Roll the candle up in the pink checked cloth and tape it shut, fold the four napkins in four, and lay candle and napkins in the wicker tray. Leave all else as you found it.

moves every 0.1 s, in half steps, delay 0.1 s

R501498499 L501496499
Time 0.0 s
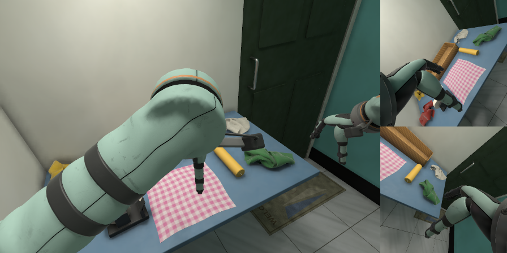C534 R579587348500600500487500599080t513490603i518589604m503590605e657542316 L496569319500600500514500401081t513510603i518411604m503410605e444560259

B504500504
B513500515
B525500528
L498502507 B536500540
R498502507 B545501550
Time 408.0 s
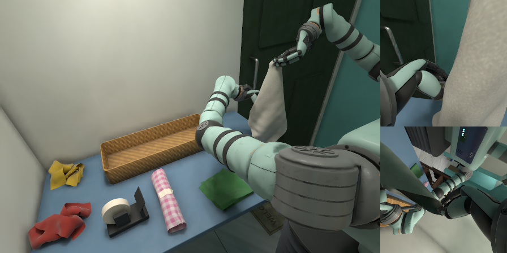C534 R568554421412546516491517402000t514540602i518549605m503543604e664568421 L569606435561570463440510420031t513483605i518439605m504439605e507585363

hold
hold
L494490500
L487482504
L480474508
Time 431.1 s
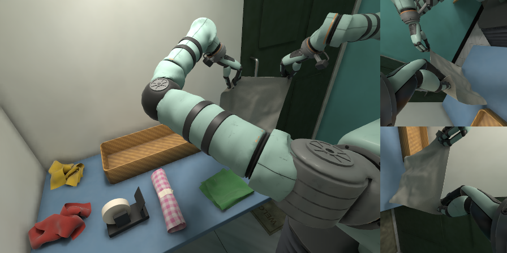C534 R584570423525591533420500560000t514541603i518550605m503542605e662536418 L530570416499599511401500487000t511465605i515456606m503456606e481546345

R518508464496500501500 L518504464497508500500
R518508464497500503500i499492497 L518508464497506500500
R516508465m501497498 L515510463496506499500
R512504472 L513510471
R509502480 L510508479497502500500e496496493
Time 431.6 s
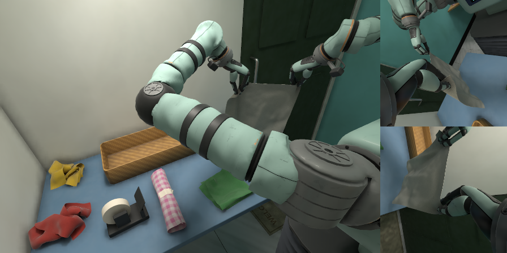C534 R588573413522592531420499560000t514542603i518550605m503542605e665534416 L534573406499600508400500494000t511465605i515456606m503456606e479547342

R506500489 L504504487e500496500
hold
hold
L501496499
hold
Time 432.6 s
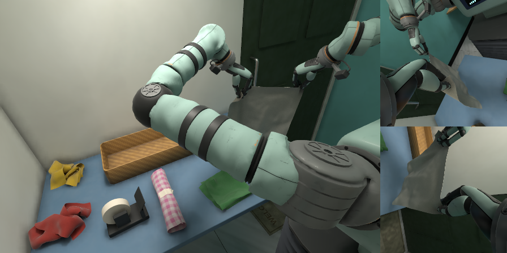C534 R589574411523593530420500560000t514542603i518550605m504543605e665533416 L535574404500600506400500495000t511465605i515456606m503456606e478546341

hold
hold
hold
hold
hold
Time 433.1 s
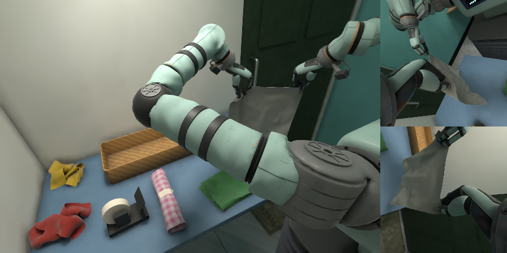C534 R589574411523593530420500560000t514542603i518550605m504543605e665533416 L535574404500600506400500495000t511465605i515456606m503456606e478546341

hold
hold
hold
hold
hold
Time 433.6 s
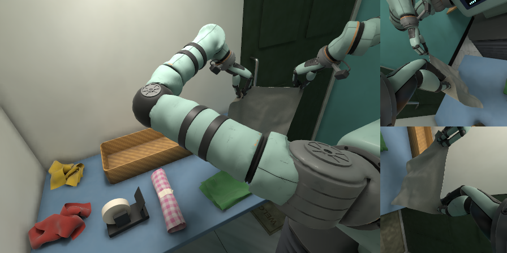C534 R589574411523593530420500560000t514542603i518550605m504543605e665533416 L535574404500600506400500495000t511465605i515456606m503456606e478546341

hold
hold
hold
hold
hold
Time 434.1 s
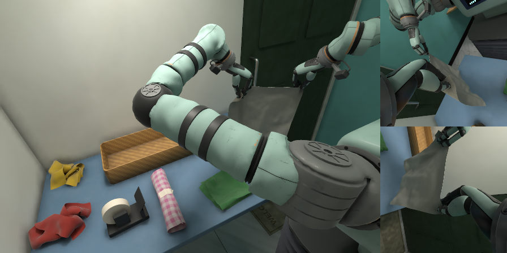C534 R589574411523593530420500560000t514542603i518550605m504543605e665533416 L535574404500600506400500495000t511465605i515456606m503456606e478546341

hold
hold
hold
hold
hold
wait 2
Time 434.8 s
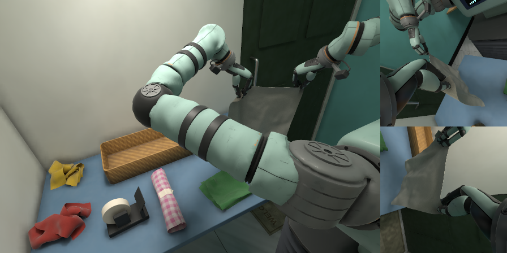C534 R589574411523593530420500560000t514542603i518550605m504543605e665533416 L535574404500600506400500495000t511465605i515456606m503456606e478546341

hold
hold
hold
hold
R506500497 L507500490
R510504496 L513502485
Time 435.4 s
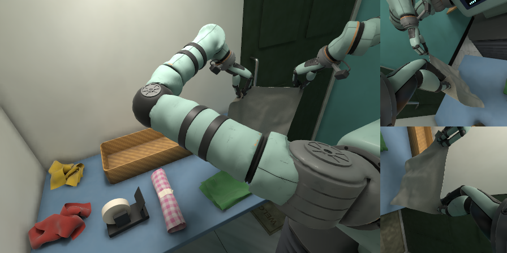C534 R589574411523593530420500560000t514542603i518550605m504543605e665533416 L535574404500600506400500495000t511465605i515456606m503456606e478546341

R514506497 L517506480
R516510499 L522510479
R514512500 L520512483
R513514502 L516514490
R510514504 L511516497
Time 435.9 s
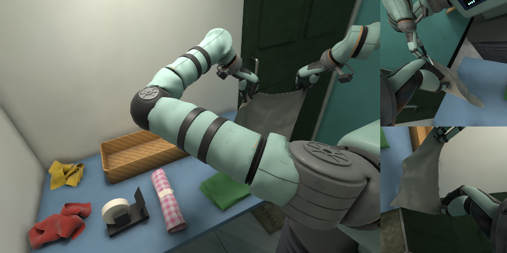C534 R593577411522593530420500560000t514542603i518550605m504543605e669535416 L540577399499600507400500495000t511465605i515456606m503456606e477547339

R506516509 L506516506
R501518516 L500516514
R497516523 L495516521
R494512525e503530509 L495514524e507510510
R495508524500500500500 L497508525503500500500e511508517
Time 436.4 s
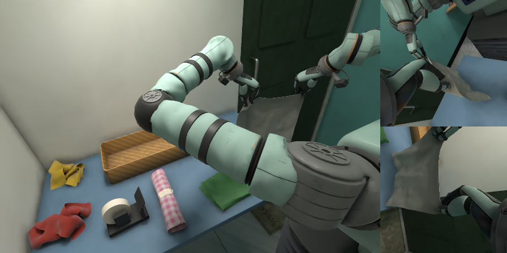C534 R594582415523593530420500560000t514542603i518550605m504543605e671540416 L541582402500600506400500495000t511465605i515456606m503456606e478551342

R498504524 L497506525
R497504525 L497504525501498501500
R497502528 L498502527503498500500
R497502528 L495502527503498500500
R497504525 L497502525503498500500
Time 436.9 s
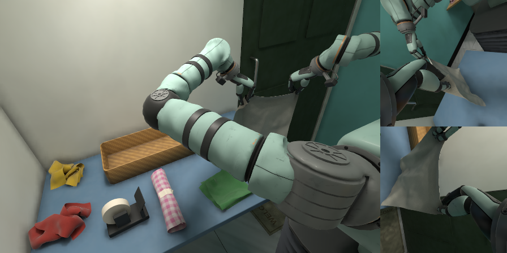C534 R592585423523593530420500560000t514542603i518550605m504543605e672545417 L540585410500600507400500494000t511465605i515456606m503456606e481552346

R497504525 L497504525503498500500
R497504525 L497504525503498500500
R495504527 L497504525
R497504525500502500500 L497504525504498501500
R497504525 L497504525
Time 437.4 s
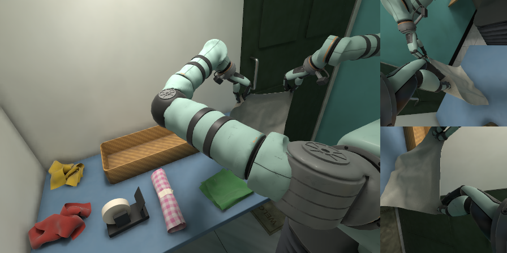C534 R591587432523593530420500560000t514542603i518550605m504543605e673549418 L539587418500600509400500493000t511465605i515456606m503456606e485554351

R495504524 L497506525503498500500
R497504525 L497506525503496500500
R497506525501502501500 L497506525
R497506525 L495506524504498501500
R495508524 L497506523504498501500
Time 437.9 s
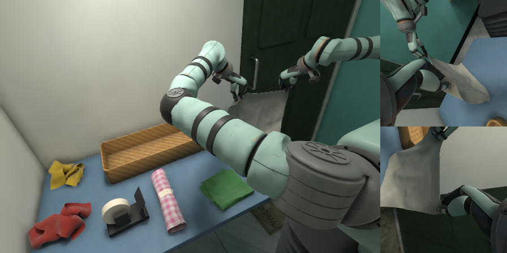C534 R590589439523593529421500561000t514542603i518550605m504543605e673552418 L538589427499599511400500490000t511465605i515456606m503456606e489556355

R495508524 L497508523
R497508523500502500500 L497510523504498501500
R497508523 L497510523504496501500
R497510523 L497510523503496503500
R498510521 L497508520503498503500
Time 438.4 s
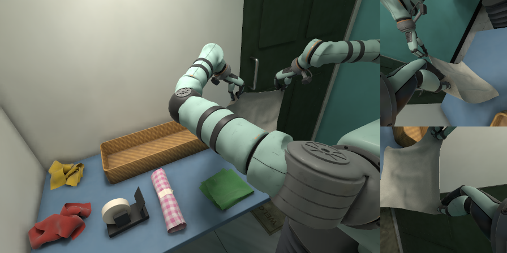C534 R589592447524593529422500562000t514542603i518550605m504543605e671555419 L537592434498599513401500488000t511465605i515456606m503456606e493558359

R498506516 L498506513503498503500
R497504508 L500504508
R497500503501502501500 L500500503
R500498500 L499498499
hold
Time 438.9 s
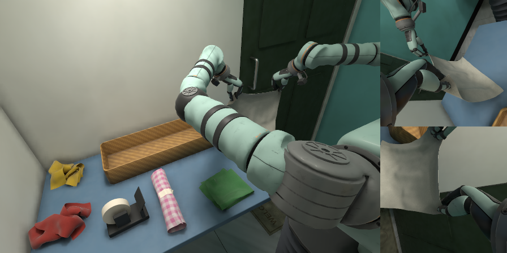C534 R588595451523593529422500563000t514542603i518550605m504543605e671557420 L536595438496599514401498487000t511465605i515456606m503456606e497559362

hold
hold
hold
R499496496 L499496496
hold
hold
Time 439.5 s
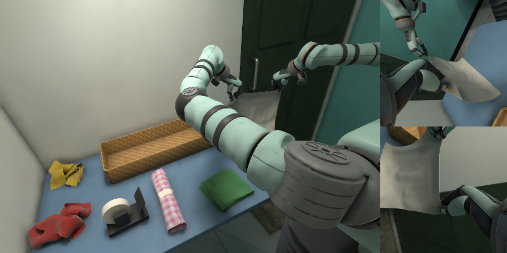C534 R588595451523593529422500563000t514542603i518550605m504543605e671557420 L536595438496599515401498487000t511465605i515456606m503456606e496559361

R500496497
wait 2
R499500501 L499500501503498500500
R496504504 L496506504
R494510506500502500500 L494510508501498501500
R494514508501502501500 L491514514503498503500
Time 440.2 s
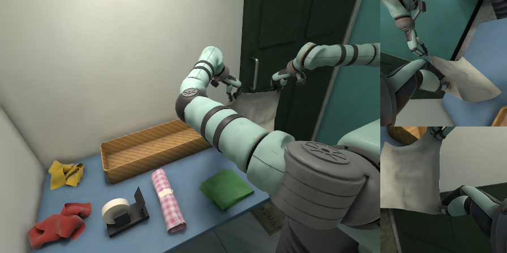C534 R588596452523593529423500563000t514542603i518550605m504543605e670558420 L535596440496599516401498486000t511465605i515456606m503456606e496560362

R491516511503502503500 L491518517503496503500
R491518511 L493518515503496503500
R494518511503502500500 L491518514504496504500
R493518513503504503500 L491518514504496504500
R493518513 L493518515506496503500e518504510
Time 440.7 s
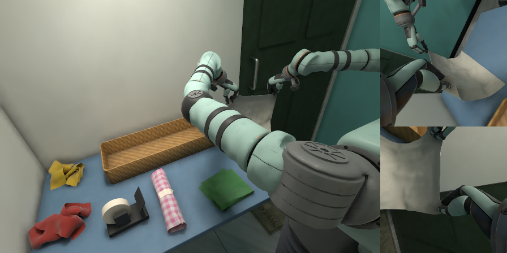C534 R586602456523593530424498565000t514542603i518550605m504543605e668562421 L533602445492598518402495482000t512465605i515456606m503456606e500562364

R496520513503502503500 L494518514506496503500
R494520514 L493518513504496504500
R493520513 L493520513504496504500
R494520514503502503500 L494520514504496504500
R496520513 L494520514504496504500
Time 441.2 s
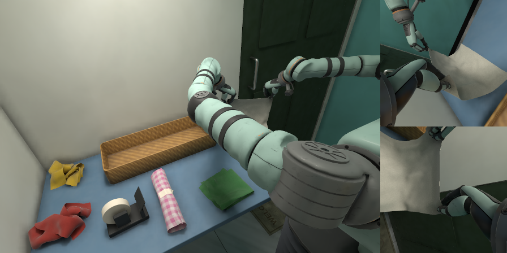C534 R584608461521593531425495566000t515542603i518550605m504543605e666566421 L531608450488597521403493478000t512465605i515456606m503456606e504564366

R496522510504502501500 L497522511506496506500
R496524510506502503500 L497524508507496507500
R497522506506502506500 L497522506506496509500
R497518497507502507500 L500518500507496510500
R500514486508502509500 L500514489510496513500
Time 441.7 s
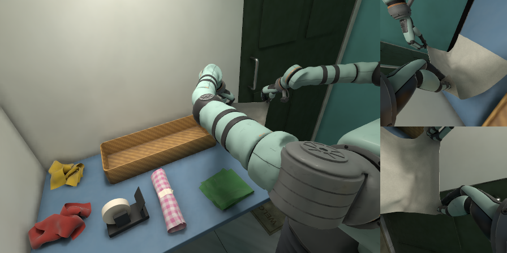C534 R583615464519592534427490568000t515542603i518550605m504542605e665571421 L529615454481595525404488475000t512465605i515456606m503456606e507567367

R502512473508502509500 L502512476511498514500
R503510466508502509500 L502512470511500511500
R503512466508502509500 L502512470511500511500
R503514469507502507500 L502512473510498513500e476492484
R505514470507502507500 L502514473507498513500e483490491
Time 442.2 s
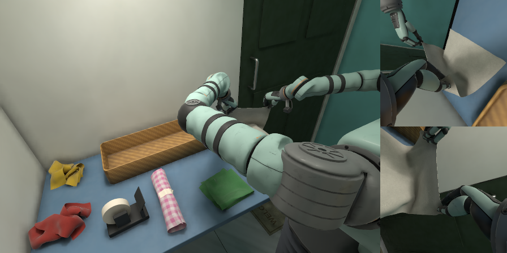C534 R583619457512591541430478568000t515542603i518550605m504542605e669577419 L530620448469589534407478471000t512465605i515456606m503457606e497567361

R503514472507502507500 L503514475505500511500
R503516472506502506500 L502516476505500511500
R502514473506502506500 L502516476505500511500
R502516473508504506500 L500516475505500511500
R502518473507504507500 L502518476505500511500
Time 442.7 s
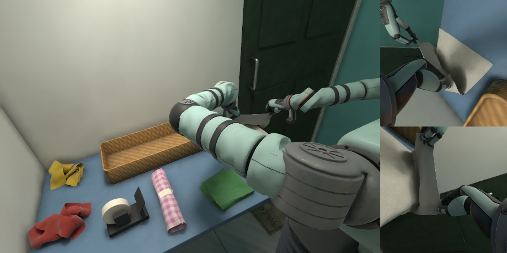C534 R584624450507588546433470568000t515542603i518550605m504542605e671583417 L530624442459582539410470469000t512465605i515456606m503457606e492565358

R503516475506502506500 L502516479505500511500
R502516476507502504500e499518493 L502518479505500511500
R502520476507502504500m500497499 L502518479506500509500
R502520476506502506500 L500520480506500509500
R503520477507502507500 L502522482504498510500
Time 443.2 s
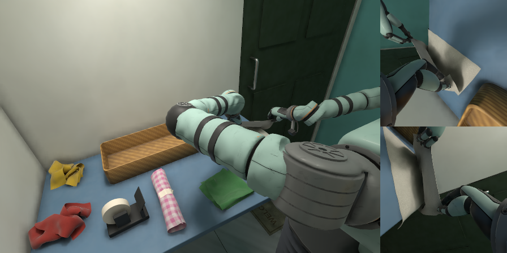C534 R584630444503586551436462567000t515542603i518550605m504542605e672590414 L530630437451575544413462467000t512465605i515456606m503457606e490566356

R503520480507502507500 L502520482504498510500
R502520482506504506500 L500518483504500510500
R502514484506502503500 L502514487504500507500
R502510487504500501500 L502510490501500504500
L500504494
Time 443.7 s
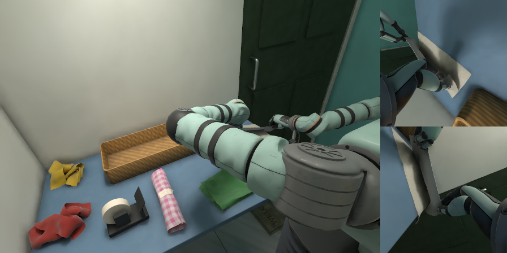C534 R585635439500583556440455566000t515541603i518550605m504542605e672597410 L530636434445569546417457465000t512465605i515456606m503457606e490569355

L500500497501500501500
hold
L500496497
R500498497
R500500497501502501500 L499500496
R501504496 L500504494
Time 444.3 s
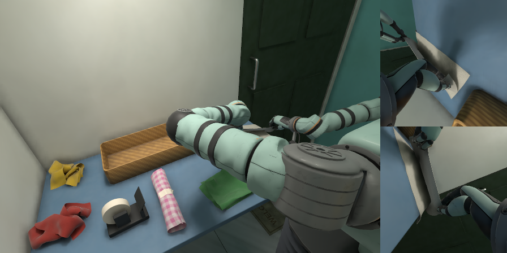C534 R585636439500583556440455566000t515541603i518550605m504542605e672598410 L530636433444569546417456465000t512465605i515456606m503457606e490570355

R500508494503502503500 L500506492500498503500e504500504
R500512494 L500508489501498504500
R500512494503500503500 L502510490501498504500
R502512493504500504500 L500510492501498504500
R502510493e496506499 L500506492
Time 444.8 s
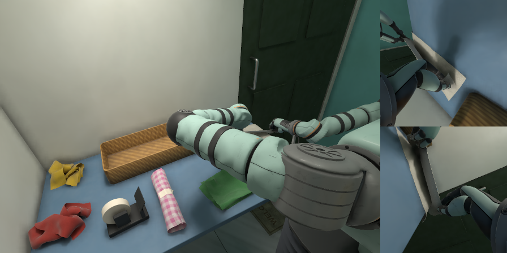C534 R585639438499581558442452566000t515541603i518550605m504542605e672601408 L530639432442567546419454464000t512465605i515456606m503457606e490571355

R501506496503502500500e494502503 L500504492500500503500
hold
hold
hold
hold
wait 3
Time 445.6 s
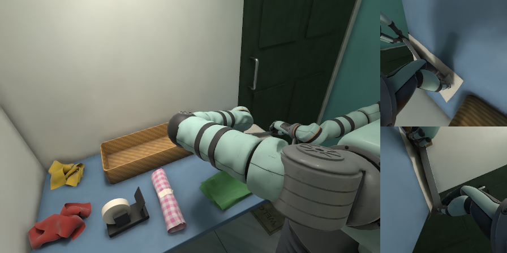C534 R585641438498580560443450566000t515541603i518550605m504542605e672602408 L530641430440566546420453463000t512465605i515456606m503457606e490572355

Rt499506497
Rt499501498i500495498m500501499 Lt502486494i502510496m501503497
Rt498490500i500500499m500508500 Lt501500498i502499499m500495499
Rt498484501i500504500m500512500 Lt501510500i503489501m500490500
Rt498483502i500505500m500513501 Lt500512500i502489500m500490500
Ri500505501 Lt500512500i501491499m500492500
Rt500495501m500503501 Lt500506500i500497499m500497500
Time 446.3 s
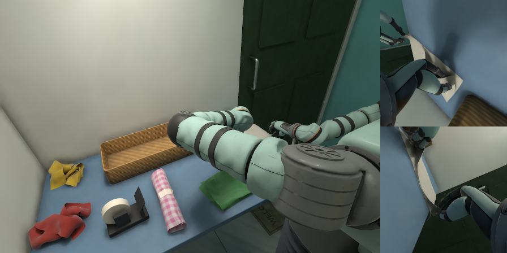C534 R585641438498580560443450566011t513529604i518553605m504552605e672602408 L530641431440566546420453463010t513471604i517448606m503448605e490572355

Ri500501500 Lt500502500
hold
Lt500499500
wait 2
R503496492 L500496492
R506492486 L503496483
R512490480 L505494476
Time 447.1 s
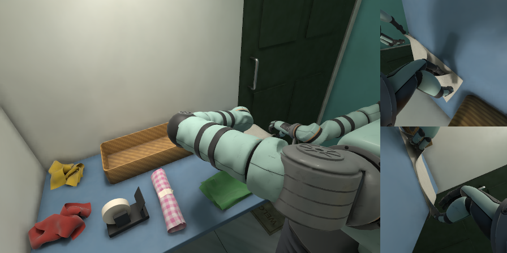C534 R585641437498580559443450566019t513523605i518555605m504555606e672603407 L530640430440566546420453463018t513476604i517445605m503445605e490572355

R516490476 L506490472
R516490479 L506488472
R513488485 L503488472
R513490490501498501500 L500486475501498499500
R513490493501496501500 L499484476500496497500
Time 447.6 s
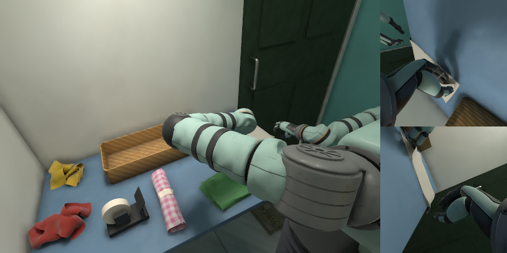C534 R589639432498580560443450565019t513523605i518555605m504555606e676603405 L531639423440566546420453463018t513476604i517445605m503445605e487571353

R514490495501494501500 L498482477497496494500
R516490499500492503500 L496478479496494493500
R517490500501488504500 L496476479496490493500
R520490500503484506500 L495476477496490490500
R521490502503482506500e534450503 L493474479495488486500
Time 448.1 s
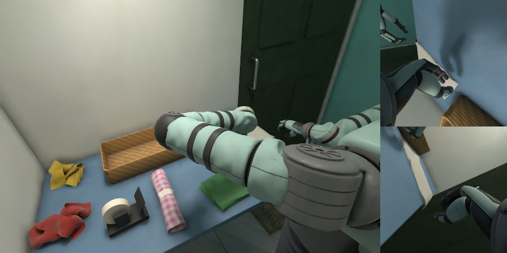C534 R593637432492580560440448561019t513523605i518555605m504555606e683597405 L531634417441570541420456459018t513476604i517445605m503445605e483568349

R523490503501480507500 L492472480493486484500
R523490506501476507500 L490470481493486484500
R524490507503474509500 L488468484493484482500
R524492507503474509500 L486466486493484482500
R524492507500474508500 L487468487493486482500
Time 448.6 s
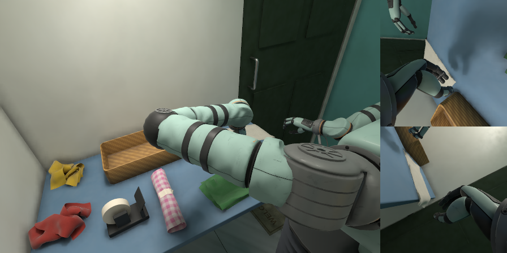C534 R599635433474577558432442546019t513524605i518555605m504555606e694583404 L528627412448580530420466451018t513476604i517445605m503445605e478563344

R520492506500478508500 L489474491495488483500
R515496504501484504500 L490480493496492487500
L494488494497496494500
R501496499499498501500
hold
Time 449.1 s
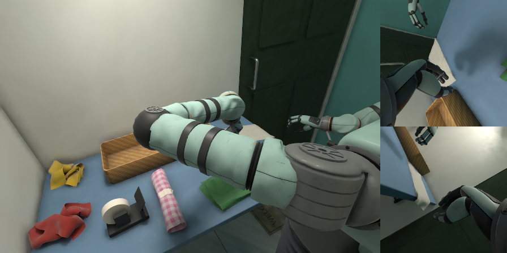C534 R603634435461575553428439533019t513524605i518555605m504555606e700576400 L526621409457588521421474445018t513476604i517445605m503445605e475559339

hold
hold
R499496501503500500500
R493494513509502497500
R484490527514506495500
R477484539517512492500e476526515
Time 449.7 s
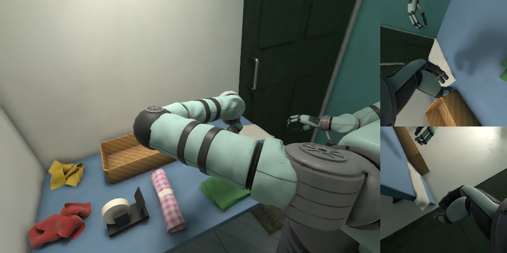C534 R602634437461574555428438532019t513524605i518555605m504555606e699577401 L526621409457588521421474445018t513476604i517445605m503445605e475559339

R474482550521516488500e470536515
R471480559526520483500e463544516
R469478566526524478500e453552518
R471480567522526471500e445556517
R471486565516528462500e438560516
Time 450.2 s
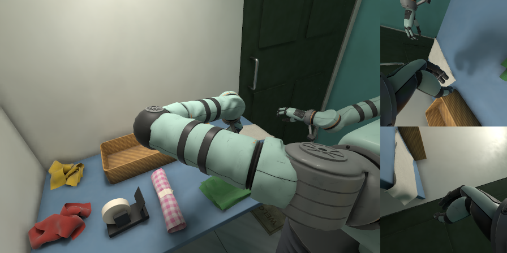C534 R595629453481564574425442532019t513524605i518555605m504555606e690587405 L526622409456588521421474445018t513476604i517445605m503445605e475559339

R472492558506528455500e426564513
R475502546492524449500e418564507
R477514534478516443500e414562500
R480526517461504443500e410560493
R487542501444490451500e415558484
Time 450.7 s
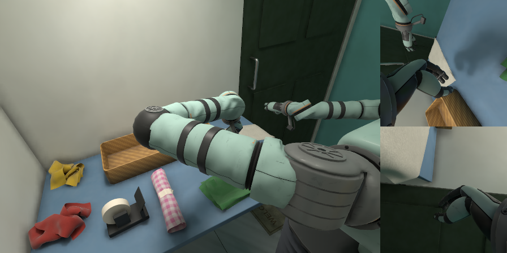C534 R590630468526563573415479548019t513524605i518555605m504555606e670603408 L526622410457588521421474445018t513476604i517445605m503445605e475559339

R499554487428476466500e424554476
R509560475418464490500e440548469
R515560466419458517500e455542465 L501496499
R513550459427456543500e465538464
R512536455441458563500e472536463
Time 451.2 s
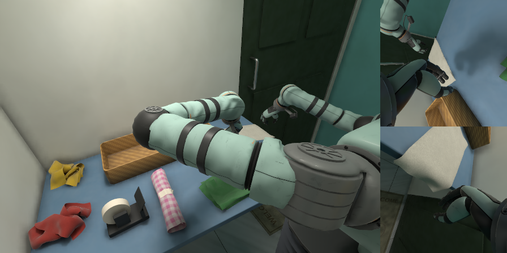C534 R590646463527592528404522519019t513524605i518555605m504555606e653617400 L526622409457588521421474445018t513476604i517445605m503445605e475559339

R508522456458464577500e477534461
R508510462475474586500e478530463
R512502472490486588500e481526466
R517496480500498583500e482522467
R523494486506508575500e483520471
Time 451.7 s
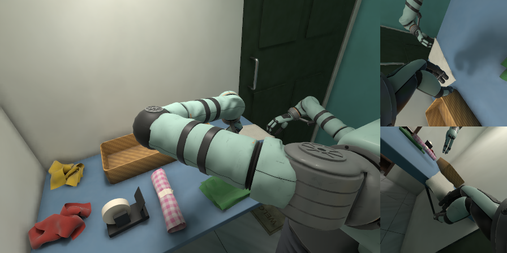C534 R590653451453588494413452490019t513524605i518555605m504555606e647627389 L526621410457588521421474445018t513476604i517445605m503445605e475559339

R526494492510514565500e488516476
R528496495509518552500e490510481
R524496496508518540500
R517496497507514524500
R510498499504508513500
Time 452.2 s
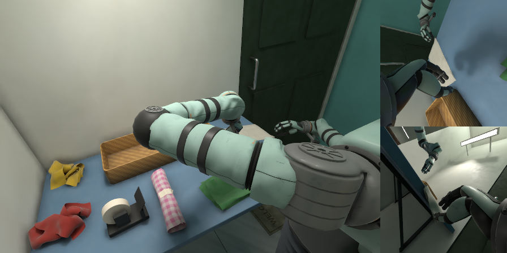C534 R596651450412547508452413492019t513524605i518555605m504555606e644631381 L526621410457588521421474445018t513476604i517445605m503445605e475559339

R504498499
hold
R500496497
hold
Rt500497500i500503501m500504500 L499494496500498500500t500505500i500496500m500496500
R497496497t500491500i500509501m500509500 L489488489500494497500t500510500i500490500m500490500
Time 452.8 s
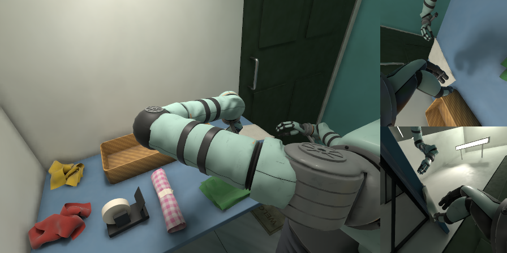C534 R597651450410542512457410492019t513524605i518555605m504555606e644632381 L526622410457588521421474445018t513476604i517445605m503445605e475559339

Rt500486500i500514500m500514500 L478480483499492493500t500510500i500490500m500490500
R494496497t500487500i500512500m500512500 L466470474497488491500
R490496496 L457462467497484489500
R490496496 L453460462496482487500t500502500
R492498494 L451462461496480487500
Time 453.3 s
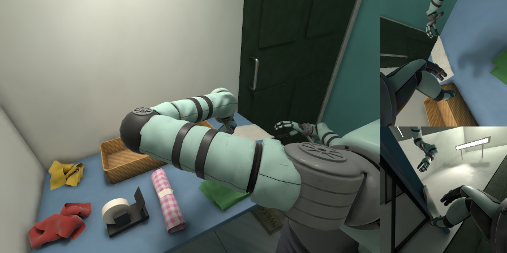C534 R595651450410542512457410492047t513510605i518569606m504569606e643632380 L519616404461591516425478438039t513486604i518435605m503435605e471554330

R493498496 L450462462499482487500
R493496496 L448464464499482487500
R492496497 L450466462497482486500
R492498497 L448468461499482487500
R492498497 L448470461499482487500
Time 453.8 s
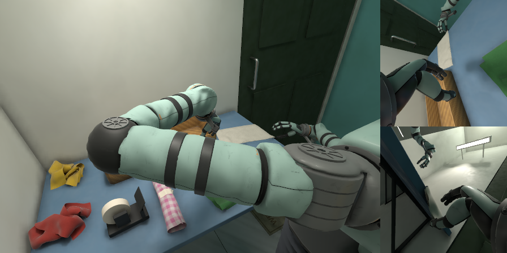C534 R593651449410542512457410492049t513508605i518570606m504570606e641632380 L505606393471595508435487426040t513487604i518434605m503435605e466548311

R493496496 L448472461499482487500
R493496496 L447474462499482487500
R493498496 L445476461500482489500
R492498497 L447476460502482487500
R492496497 L446476458502482487500
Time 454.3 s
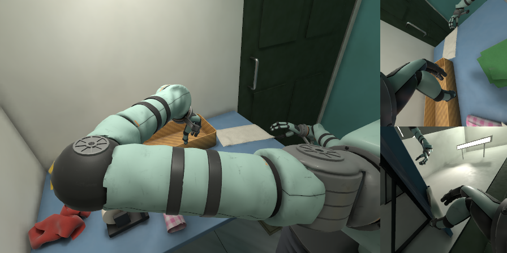C534 R590651448410542512457410492049t513508605i518570606m504570606e640632379 L490599383482598504447494415040t513487604i518434605m503435605e466544292

R493496496 L444478459502484487500
R493498496 L444480459502484487500
R492498497 L444482459503482489500
R492496497 L444482459504482487500
R494496497 L447484460503484489500
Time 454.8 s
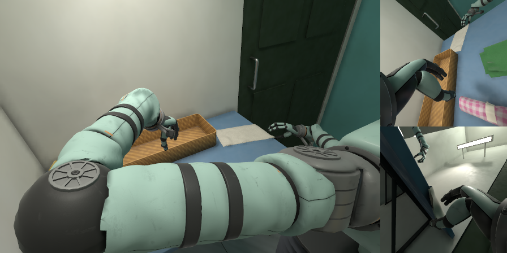C534 R588651448410542512457410492049t513508605i518570606m504570606e638632378 L474594371494600505462502408040t513487604i518434605m503435605e471539277

R494498497 L453486462503486492500
R494498497 L462488473503490492500
L475492480503492494500
L490496490
L500496497
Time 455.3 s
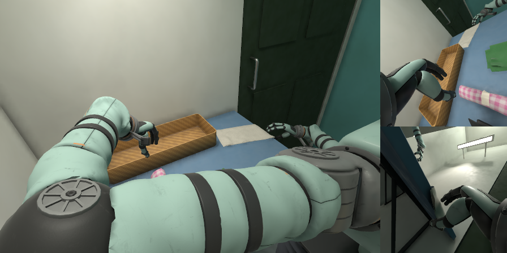C534 R586651447410542512457410492049t513508605i518570606m504570606e637632378 L462592363502600509474509404040t513487604i518434605m503435605e475537269

hold
hold
R501496499
hold
L504496499
L506496500
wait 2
